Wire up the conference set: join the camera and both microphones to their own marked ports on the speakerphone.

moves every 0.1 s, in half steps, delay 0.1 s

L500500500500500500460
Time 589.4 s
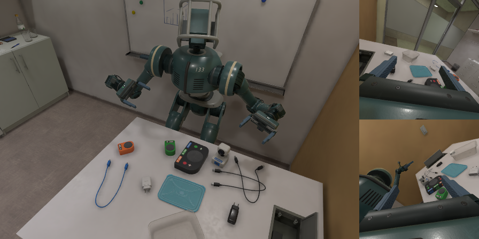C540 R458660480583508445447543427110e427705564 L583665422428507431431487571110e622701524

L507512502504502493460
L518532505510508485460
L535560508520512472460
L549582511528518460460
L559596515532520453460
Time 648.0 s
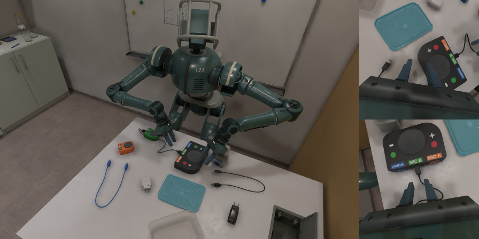C540 R498714452540589478452500412027e415673508 L535708419454585476454500589036e633653451

L512504489503416497500e462522467
L514504492504416496500
L514502492504418496500
L514504495504418499500
L514504497504418499500
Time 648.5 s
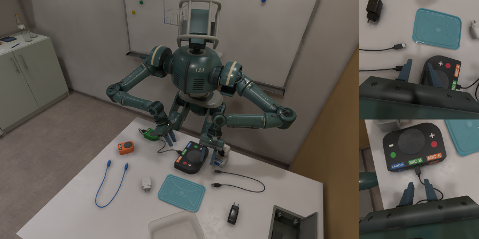C540 R498714452540589478452500412027e415673508 L539709417483588455406500535036e623659443

L516506499506418500500
L514508500506418500500e443526475
L514510500506418500500e445510475
L514516503504418501500e455488474
L514522503503418503500e464470474
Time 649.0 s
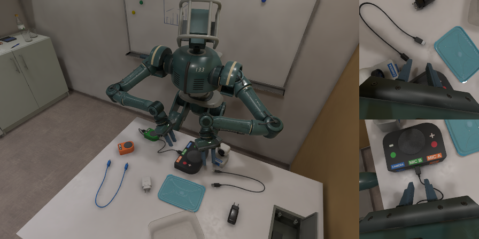C540 R498714452540589478452500412027e415672508 L542711417516590460408500462036e608666435

L511520503503420503500e469466477
L508516506504418504500e473488487
L507516507503418506500e480502494
L507518507503420506500e487500496
L504514504501436504500e492500497
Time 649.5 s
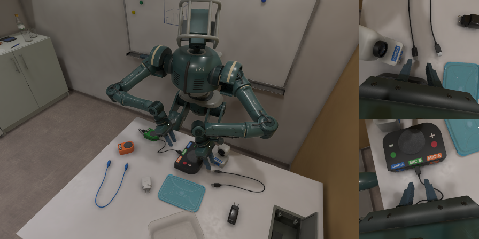C540 R498714452540589478452500412027e415672508 L545716418535592483457500410036e600662431

L501510504500454503500e496502499
L500506503501476501500e499506501
L500502500500492500500
hold
hold
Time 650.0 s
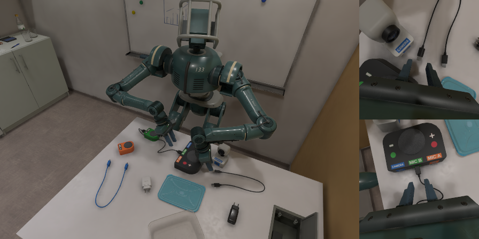C540 R498714452540589478452500412027e415672508 L545718419537593497492500400036e599662430

hold
L507514499500508500492
L514530497500514500500
L513542499
L506542500501504501500
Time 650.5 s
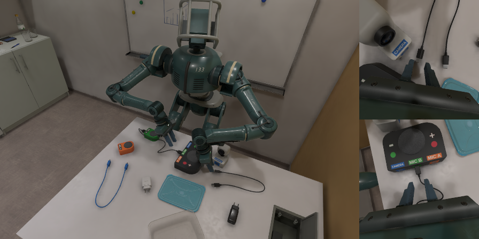C540 R498714452540589478452500412027e415672508 L547721418537593495487500401028e600663431

L501534499
L501522499
L500510500
hold
hold
L500502500500500500472
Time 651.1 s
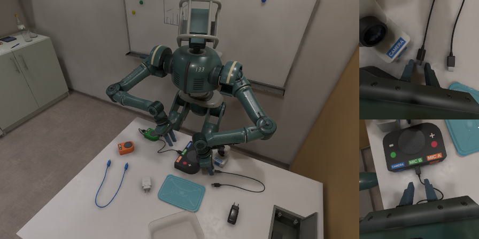C540 R498714453540589478452500412027e415672508 L548728418537593494485500401028e601665432

L500500500
hold
hold
hold
hold
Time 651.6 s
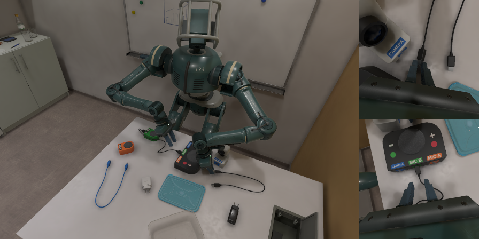C540 R498714452540589478452500412027e415672508 L548728418537593494485500401012e601665432

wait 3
R492488483514500495505 L500476500
R484474466530500488500 L500452500500504500500
R476456446544500480500 L496436499501518499500
R472446436553500474500 L492434500503534497500
R474448441546498475500 L486448500504556499500
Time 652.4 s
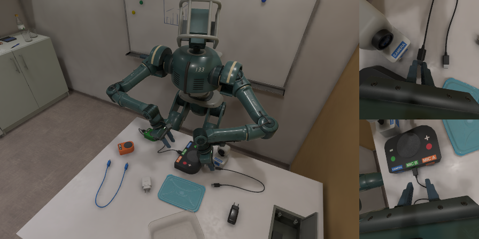C540 R495709446546588495453520414032e418669503 L547720418537593493480500402011e601662431

R482460456534498481500 L482468498506572497500e499458490
R489478474520500489500 L480480500506580494500e499456490
L477482500506580494500
L476484501504582496500
L476486501504582496500
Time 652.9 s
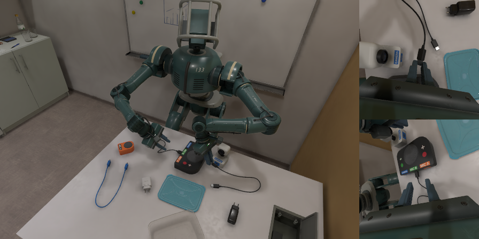C540 R491701436558579519459549423032e426666493 L543710418530592476427506432011e601654429

L474488502503582494500
L476488501502580493500
R500500500 L476488504502582493500e517484506
L474490505502582493500e523480506
L473492504500582494500e524494510
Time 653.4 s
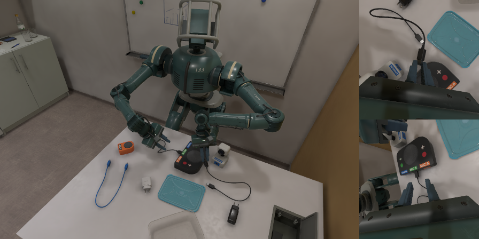C540 R491701436558579518459548423032e426665493 L536707419511592462401512500011e604650430

L474496505497582494500e525496512
L474496505496582496500e529492513
L474496508497582494500e529492513
L474496508496582496500
L474500508496582496500
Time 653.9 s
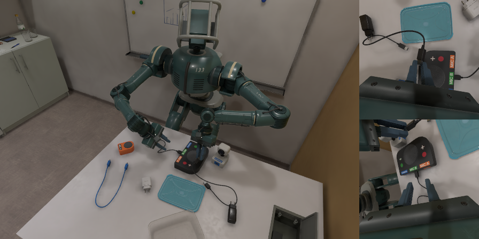C540 R491701436558579518458548423032e426666493 L529705420486591461427517567011e611648433

L473502509494582497500
L474500511493582498500
L477502511493582498500
L477504511494584500500
L474506514494584500500e500492500
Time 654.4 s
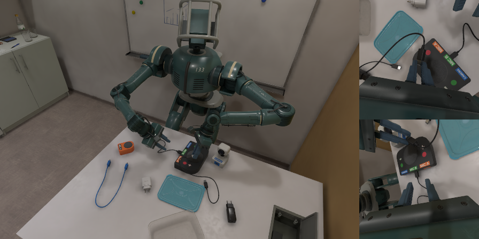C540 R491701436558579518458548423032e426666493 L523705422464590475491523597011e617647436

L469508519493580501500e487496493
L446508530494558503500e461500477
L424510542499532501500
L426508541
L444504531
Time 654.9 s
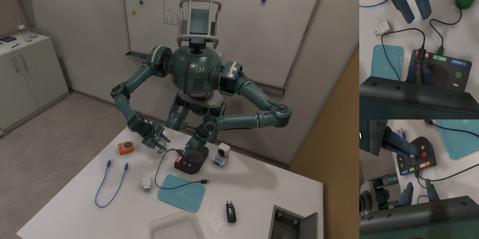C540 R491701436558579518458548423032e426666493 L510708429455589495544527585011e609647432

L470502518499500501500
hold
hold
hold
hold
